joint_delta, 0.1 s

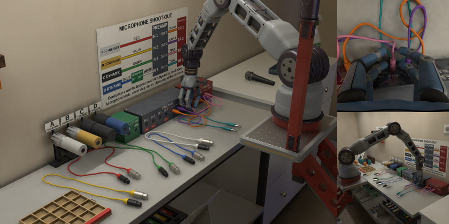R joints 20 60 86 7 39 -116, 776 -188 53, -5 10 -99, 0 99 10, 25, tips 19 -20 147, 18 20 146, -18 20 147, -18 -20 147. Torso joints 549. Base. Camera -308 1359 866, 56 -72 -41, -79 -62 0

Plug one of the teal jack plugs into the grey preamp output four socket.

R501480513499508501500t499500500i500501500m500500500r500500500
